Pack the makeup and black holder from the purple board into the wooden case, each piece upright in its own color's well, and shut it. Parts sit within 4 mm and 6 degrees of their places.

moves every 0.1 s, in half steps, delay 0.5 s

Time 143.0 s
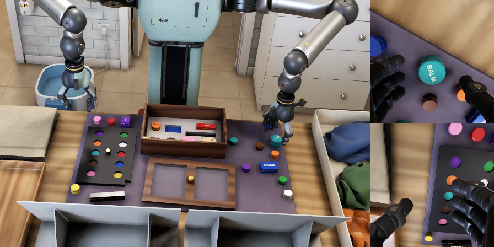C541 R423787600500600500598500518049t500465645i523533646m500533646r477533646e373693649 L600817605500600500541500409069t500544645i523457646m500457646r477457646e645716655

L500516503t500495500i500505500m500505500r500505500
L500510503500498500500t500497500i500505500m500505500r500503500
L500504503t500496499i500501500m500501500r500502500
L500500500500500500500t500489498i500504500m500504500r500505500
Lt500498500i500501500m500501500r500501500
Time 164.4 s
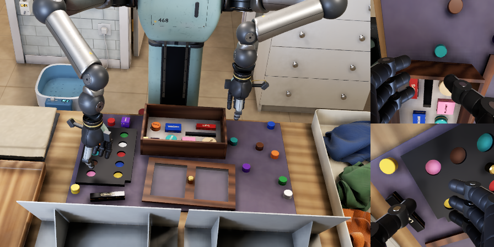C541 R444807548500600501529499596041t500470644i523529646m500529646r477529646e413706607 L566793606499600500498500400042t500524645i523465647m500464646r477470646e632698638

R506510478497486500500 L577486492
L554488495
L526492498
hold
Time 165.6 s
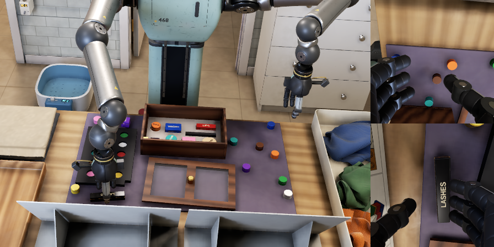C541 R453816528500600500486500599041t500470644i523529646m500529646r477529646e439720599 L608785602500600500497500400042t500524645i523465647m500464646r477470646e646703663

hold
R494500509
R491504514
R489510516
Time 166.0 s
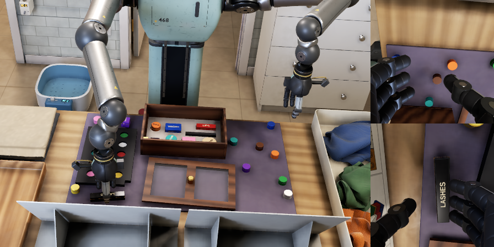C541 R452816528500600500486500599041t500470644i523529646m500529646r477529646e438720599 L608786602500600500497500400042t500524645i523465647m500464646r477470646e646703663

R491518512
R493524508
R496524505
R498520504
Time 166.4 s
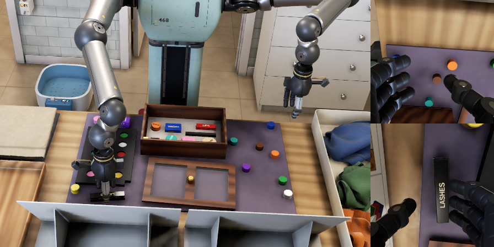C541 R452816529500600500486500599041t500470644i523529646m500529646r477529646e435719599 L608786602500600500497500400042t500524645i523465647m500464646r477470646e646703663

R500514503
hold
R498500504
hold
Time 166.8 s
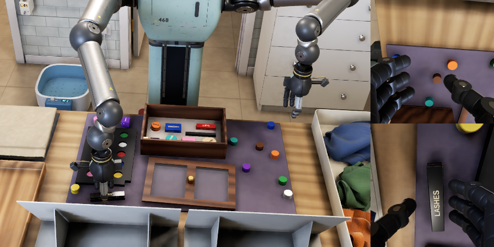C541 R450820530500600500486500599041t500470644i523529646m500529646r477529646e434722599 L608785602500600500497500400042t500524645i523465647m500464646r477470646e646703663

hold
Rt500508500i500494500m500494500r500494500
Rt500513502
Rt500513501
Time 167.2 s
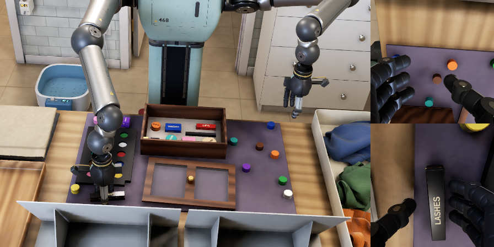C541 R450823530500600500486500599041t500470644i523529646m500529646r477529646e435723599 L608786602500600500497500400042t500524645i523465647m500464646r477470646e646703663

Rt500514500
Rt500511499
hold
Rt500506499
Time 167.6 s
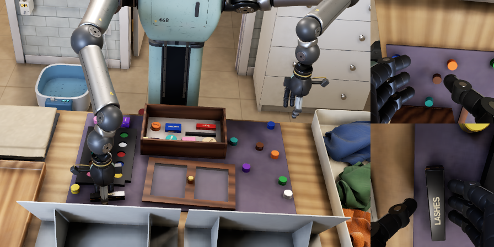C541 R450823530500600500486500599036t500473645i523527646m500526646r477526646e434723599 L608786602500600500497500400042t500524645i523465647m500464646r477470646e646703663

Rt500508498i500499500
Rt500510498i500498500m500498500r500498500
Rt500512497i500497500m500497500r500497500
Rt500512497i500496500m500496500r500496500
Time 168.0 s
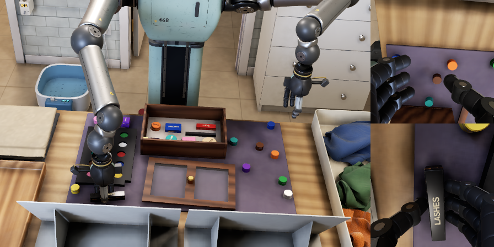C541 R450823530500600500486500599018t500487645i523523647m500523647r477523647e434723599 L608786602500600500497500400042t500524645i523465647m500464646r477470646e646703663

Rt500512495i500494499m500494499r500494499
R499496506t500511494i500491498m500491498r500492498
R500476507
R507452512
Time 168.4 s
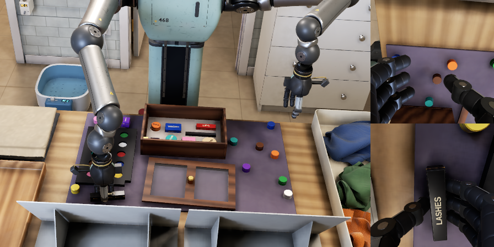C541 R450823530500600500486500599017t500490646i523525647m500525647r477525647e435723599 L608786602500600500497500400042t500524645i523465647m500464646r477470646e646703663

R527438530500502500500
R548436551500504500500
R564442569500504500500
R573454578502504499500
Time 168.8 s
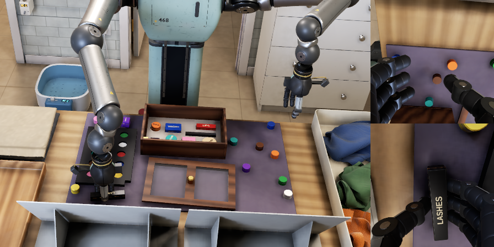C541 R451821531500600500486500599016t500491646i523524647m500525647r477525647e434722599 L608786602500600500497500400042t500524645i523465647m500464646r477470646e646703663

R581464582502504499500
R585472584502506499500e508470504
R584478585502506499500e521466502
R583482588502504499500e526480498
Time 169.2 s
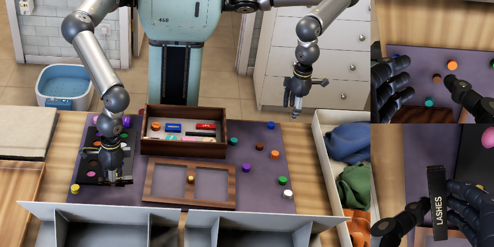C541 R458810538500600500488500599016t500490645i523524647m500524647r477524647e428714601 L608786602500600500497500400042t500524645i523465647m500464646r477470646e646703663

R583488588502504499500e531492494
R585492586502506499500e544482495
R585496586502506499500e554482495
R583500588500506500500
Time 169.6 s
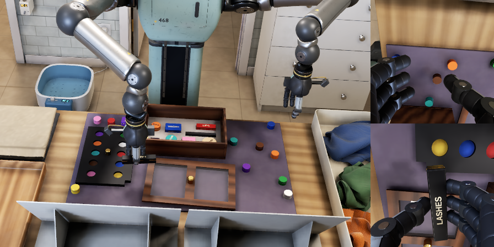C541 R479802558500600500492500600016t500490645i523524647m500524647r477524647e426705603 L608786602500600500498500400042t500524645i523465647m500464646r477470646e646703663

R586506588502504499500
R582510583502504499500
R582520586502506499500
R580526583
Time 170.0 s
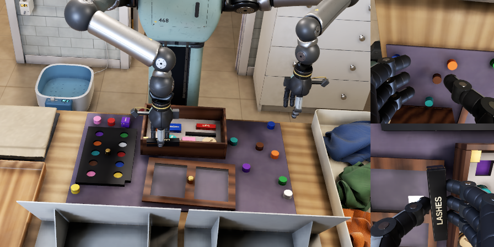C541 R497801576500600500496500600016t500490645i523524647m500524647r477524647e434701602 L608786602500600500497500400042t500524645i523465647m500464646r477470646e646703663

R570538573502504499500
R554548555500504500500
R530550533e546534501
R512544516e522528499
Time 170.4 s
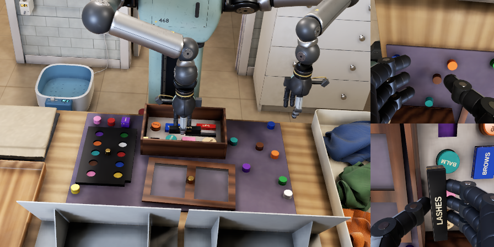C541 R516803594500600500500500600016t500490645i523524647m500524647r477524647e448704600 L608785602500600500497500400042t500524645i523465647m500464646r477470646e646703663

R501526504e510516500
R497510502
hold
hold
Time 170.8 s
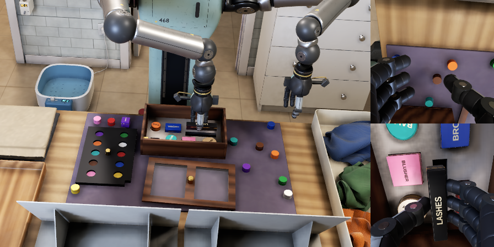C541 R528813606499600500502500600016t500490645i523524647m500524647r477524647e462712600 L608786602500600500498500400042t500524645i523465647m500464646r477470646e646703663

hold
hold
R497498500
R499498498
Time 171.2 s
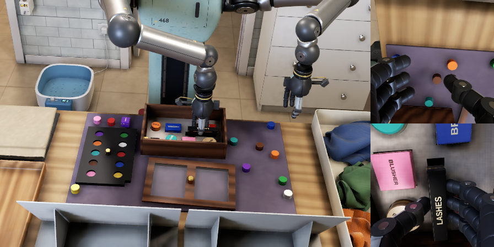C541 R528817607500600500502500600016t500490645i523524647m500524647r477524647e463714600 L608786602500600500497500400042t500524645i523465647m500464646r477470646e646703663

hold
R498498501
hold
hold
R491500504500502500500
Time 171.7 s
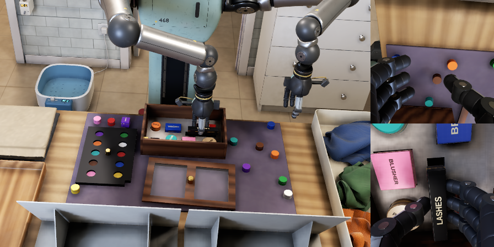C541 R529817606500600500502500600016t500490645i523524647m500524647r477524647e462714600 L608786602500600500498500400042t500524645i523465647m500464646r477470646e646703663

R485504506
R488506504500502500500
R494508502
R498510501
R500510503
R500508503
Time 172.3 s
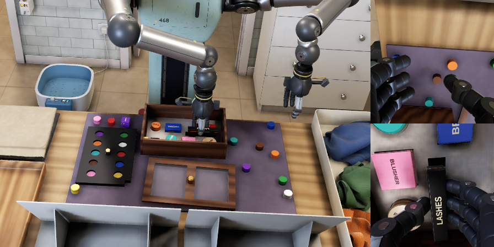C541 R528817607500600501503499600016t500490645i523524647m500524647r477524647e461714600 L608786602500600500497500400042t500524645i523465647m500464646r477470646e646703663

R497506502
R497506502t500499500i500498499m500498499r500497499
Ri500497498m500496498r500496498
Rt500499500i500496497m500495497r500494498
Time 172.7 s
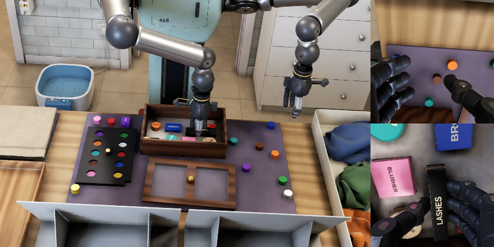C541 R527819607500600501503499600016t500490645i523524647m500524647r477524647e461715600 L608786602500600500497500400042t500524645i523465647m500464646r477470646e646703663

Ri500494497m500494497r500493498 L498498501
R497500500t500503500i500494498m500494498r500493498
R497492500t500506499i500494499m500494499r500493499
R497484500
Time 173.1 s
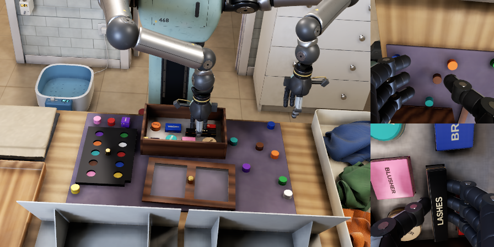C541 R527820607500600500503500600016t500490645i523524647m500525647r477525647e461716600 L608785602500600500498500400042t500524645i523465647m500464646r477470646e646703663

R497484500
R498488501
R498492504
hold
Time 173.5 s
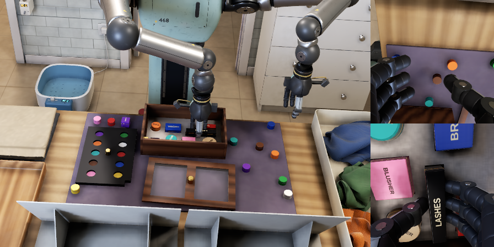C541 R527820607500600501503499600017t500487646i523522645m500522645r477522646e462716600 L608786602500600500498500400042t500524645i523465647m500464646r477470646e646703663

hold
hold
R499500506
R498502511500498500500
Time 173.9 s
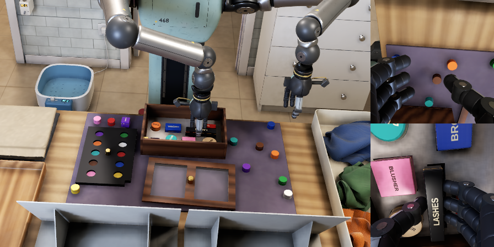C541 R527818607500600501503499600017t500486647i523521645m500521645r477520646e461714600 L608786602500600500497500400042t500524645i523465647m500464646r477470646e646703663

R498504511
R499506506
R498508501
R498508501
R498508501
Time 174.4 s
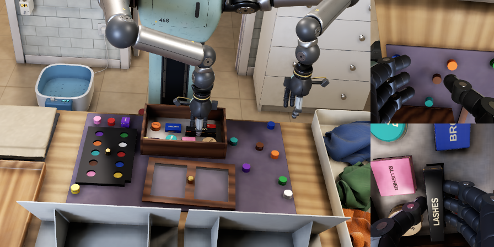C541 R527818607500600501503499600017t500486647i523521645m500521645r477520646e461714600 L608786602500600500497500400042t500524645i523465647m500464646r477470646e646703663

R497506502
R497504502
Rt500508496i500504502m500504502r500504501
Rt500511494i500505503m500506503r500507501
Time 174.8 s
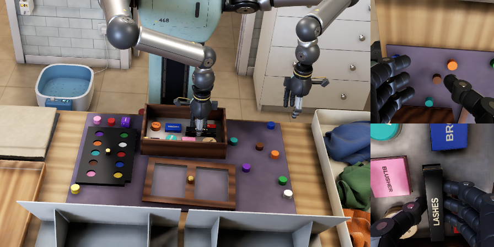C541 R527819608500600501502499600017t500486647i523521645m500521645r477520646e462715600 L608786602500600500497500400042t500524645i523465647m500464646r477470646e646703663

Rt500514492i500505503m500507503r500508501
R498502504t500504495i500508501m500510501r500511500
Rt500496498i500507500m500511500r500511500
Rt500488500i500504498m500508498r500511499
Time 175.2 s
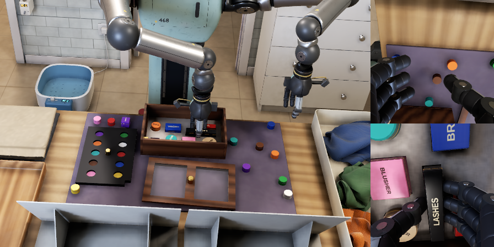C541 R527820608500600500502500600017t500486647i523521645m500521646r477521646e462716600 L608785602500600500497500400042t500524645i523465647m500464646r477470646e646703663

Rt500482503i500498498m500508498r500510500
Rt500488504i500496499m500509499r500510502
Rt500498503i500496500m500509501r500508503
hold
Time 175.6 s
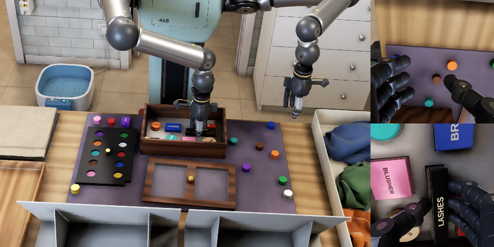C541 R527820607500600501503499600017t500491643i523528649m500526648r477526647e462716600 L608786602500600500497500400042t500524645i523465647m500464646r477470646e646703663

R497502510500498500500
hold
hold
hold
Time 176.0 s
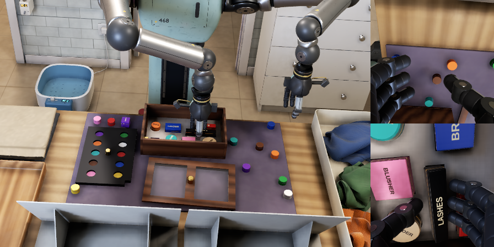C541 R527820607500600501503499600034t500476645i523529647m500528644r477527645e461716600 L608786602500600500497500400042t500524645i523465647m500464646r477470646e646703663

R498500504
R498498501
R497498500
R497496500t500503499m500496502r500497499
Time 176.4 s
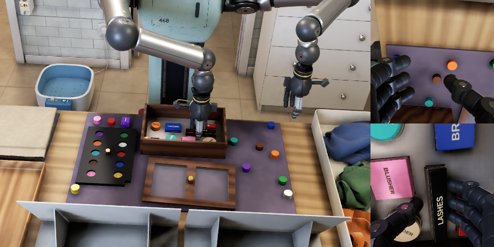C541 R527820607500600501503499600031t500479646i523527647m500528645r477527646e461716600 L608786602500600500498500400042t500524645i523465647m500464646r477470646e646703663

R497494500m500493503r500494499
R499494498m500493502r500493498
Rt500501500m500497500r500498500
Rm500500499r500501500
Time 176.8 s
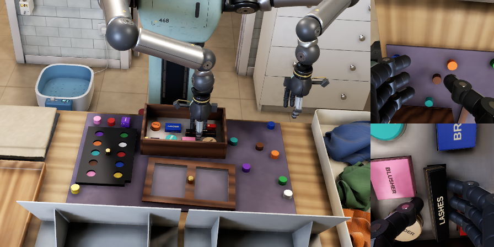C541 R527820607500600501503499600034t500480646i523527647m500531645r477530647e461716600 L608786602500600500497500400042t500524645i523465647m500464646r477470646e646703663

Rm500502499
Rm500502499
hold
Rt500508499i500496499m500496499r500496500
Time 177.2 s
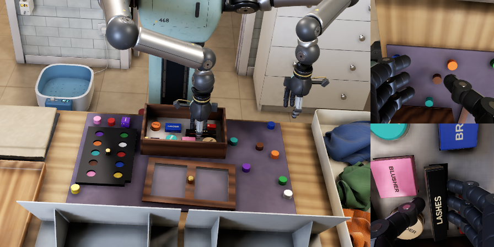C541 R527819606500600501502499600026t500482646i523527647m500525648r477525646e461715600 L608785602500600500498500400042t500524645i523465647m500464646r477470646e646703663

Rm500496500
Rt500507499
Rt500505499i500498500
Rt500507499i500497500m500498500
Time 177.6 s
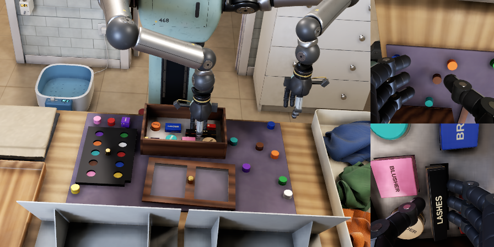C541 R527819606500600501502499600027t500482646i523527647m500527647r477527646e461715600 L608786602500600500497500400042t500524645i523465647m500464646r477470646e646703663

Rt500509498i500496500m500496500r500497500
Rt500511498i500495501m500495500r500496501
Rt500511496i500493500m500494499r500494500
R497498502t500511495i500492499m500492498r500493499
Rt500511494i500490497m500491497r500491498
hold
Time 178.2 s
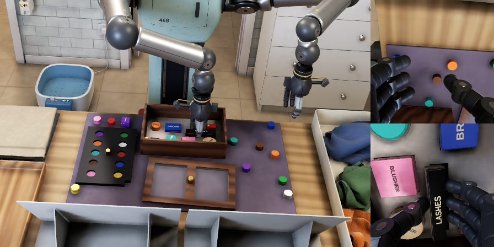C541 R527819606500600501502499600018t500489646i523524647m500524647r477524647e461715600 L608786602500600500497500400042t500524645i523465647m500464646r477470646e646703663

hold
hold
R500494503
R500492503
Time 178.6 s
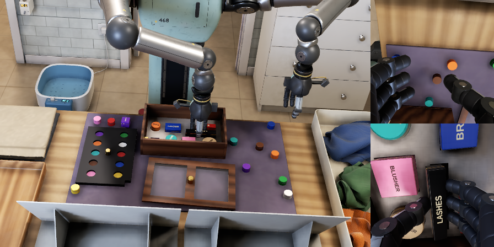C541 R527819606500600501502499600017t500490646i523524648m500524647r477524648e461715600 L608786602500600500497500400042t500524645i523465647m500464646r477470646e646703663

R498490507
R497492510
R499494508
R498496507
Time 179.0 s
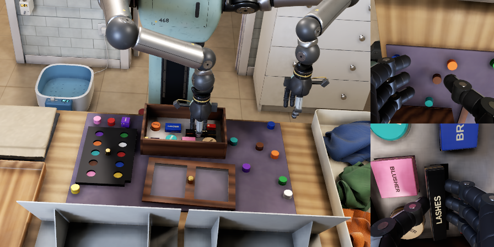C541 R527819606500600501502499600016t500489646i523523647m500523647r477523648e461715600 L608786602500600500497500400042t500524645i523465647m500464646r477470646e646703663

hold
hold
hold
R500500500509500498500
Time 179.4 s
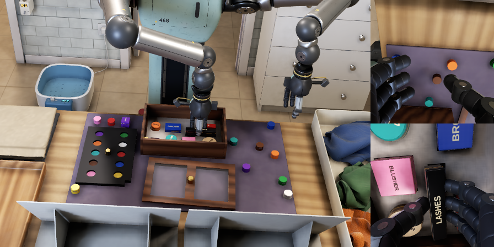C541 R527818607500600501502499600016t500489646i523523647m500523647r477523648e461714600 L608786602500600500497500400042t500524645i523465647m500464646r477470646e646703663

R500500500519500498500
R500502500519500498500
R498502501512500499500
R498500501506500501500
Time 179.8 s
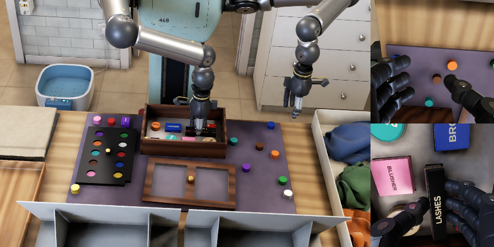C541 R527817608500600501502499600016t500489646i523523647m500523647r477523648e461714600 L608786602500600500498500400042t500524645i523465647m500464646r477470646e646703663

hold
hold
hold
R497500502
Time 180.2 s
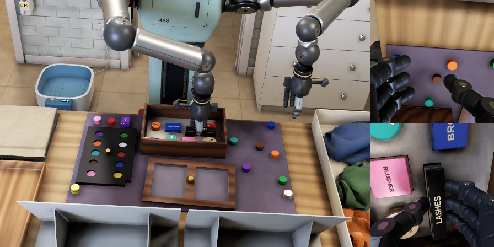C541 R527818608501599512502488599016t500489646i523523647m500523647r477523648e459717599 L608786602500600500497500400042t500524645i523465647m500464646r477470646e646703663

R497502502
R497506502
R498506501
R498506501
R498504501
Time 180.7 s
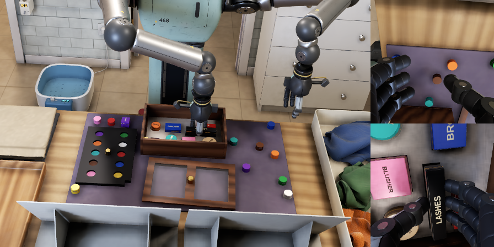C541 R527818608500599513502487599016t500489646i523523647m500523647r477523648e460717599 L608786602500600500497500400042t500524645i523465647m500464646r477470646e646703663

R497502502
hold
hold
hold
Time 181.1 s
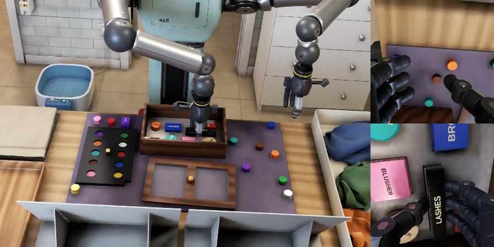C541 R527820608500599513502487599016t500489646i523523647m500523647r477523648e460718599 L608786602500600500497500400042t500524645i523465647m500464646r477470646e646703663

Rt500489499i500506500m500506500r500506500
Rt500488499i500509500m500509500r500509500
Rt500489498i500511500m500511500r500511500
Rt500491499i500503500m500503500r500503500
Rt500498500i500497500m500499500
Rt500503502i500495500m500495501r500497501
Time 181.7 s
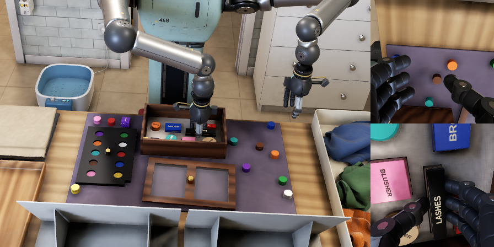C541 R527820608500599513502487599017t500489646i523523647m500523647r477523648e460718599 L608786602500600500497500400042t500524645i523465647m500464646r477470646e646703663

Rt500505502i500496500m500492501r500495501
R500500503t500508502m500496500r500495501
Rt500510501m500500499r500498500
Rt500511500r500501499
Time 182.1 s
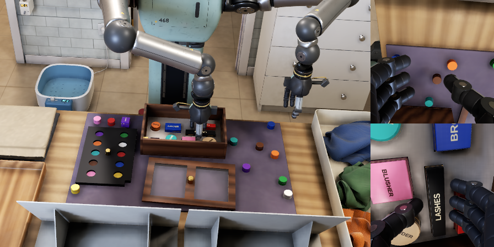C541 R527820607500599513502487599035t500477644i523531647m500530647r477529647e460718599 L608786602500600500497500400042t500524645i523465647m500464646r477470646e646703663

Rm500502500
Rt500502499
Rt500494498
Rt500490497
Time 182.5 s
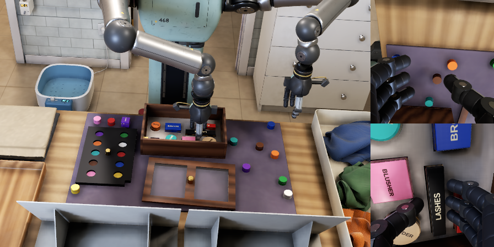C541 R527820607500599513502487599024t500482646i523527647m500524647r477525648e460718599 L608785602500600500497500400042t500524645i523465647m500464646r477470646e646703663

Rt500490497
R498488501t500493500m500501500e503484500 L498488501e498484497
R498472501t500499502i500501500r500501500e503468500 L498472501e498466497
R497456502t500502502e501458502 L497456502e498456497
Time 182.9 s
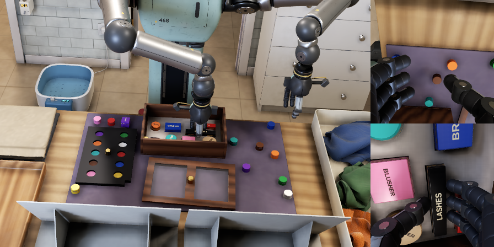C541 R527820607500599513502487599018t500490646i523526647m500526647r477526647e460718599 L608786602500600500498500400042t500524645i523465647m500464646r477470646e646703663

R498452504t500504501m500501500e500458500 L496450505e499458498
R497456502i500501499r500501499e500460500 L498454504e499460498
R498464501e503466500 L498464501e499462496
R498482501e504480499 L498482501e498474494
